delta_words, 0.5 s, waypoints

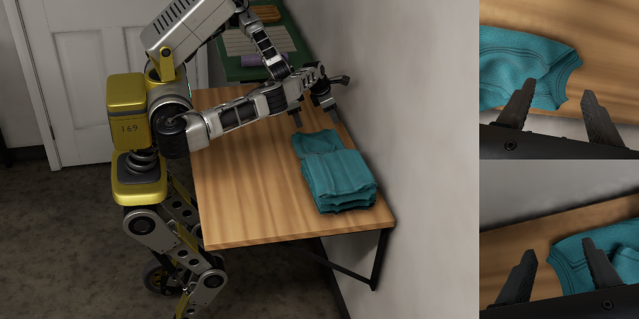R 318 1093 1587, 42 90 15, 17 8 -98, 52. L 191 1091 1560, 32 94 14, -17 -8 98, 52. Base. Camera 1186, 0 63 78, 100 0 0

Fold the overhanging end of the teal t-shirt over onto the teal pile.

R left 3 down 39 away 10 tipnear 4 tipright 1 open 3 L left 3 down 42 away 7 tipnear 5 B500500500
